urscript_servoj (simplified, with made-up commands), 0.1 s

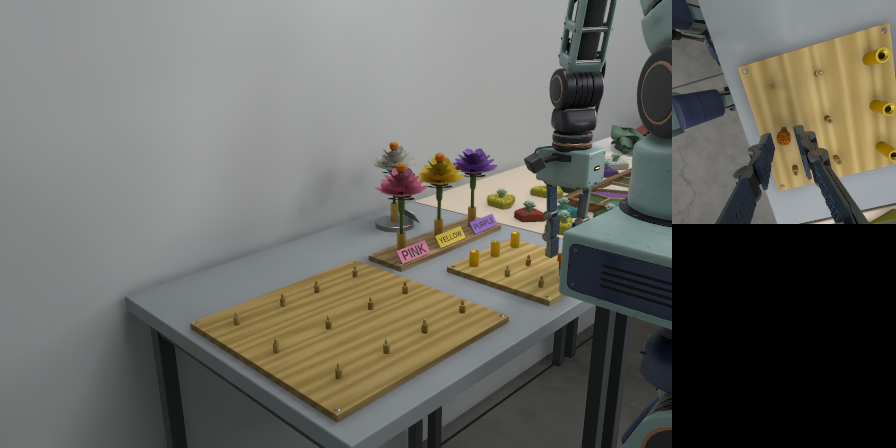R joints 36 29 -1 137 0 14 -127, 288 -191 53, -1 0 -100, 100 0 -1, 30. Torso joints 384. Base. Camera -254 817 475, 71 -62 -32, -67 -75 -4
servoj([0.6260, 0.5074, -0.0096, 2.3916, 0.0027, 0.2468, -2.2117])
rq_move(199)
set_torso([0.384])
set_base([0.000, 0.000, 0.0000])

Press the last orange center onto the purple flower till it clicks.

servoj([0.6261, 0.5065, -0.0098, 2.3930, 0.0025, 0.2459, -2.2115])
set_base([0.000, 0.000, -0.0001])
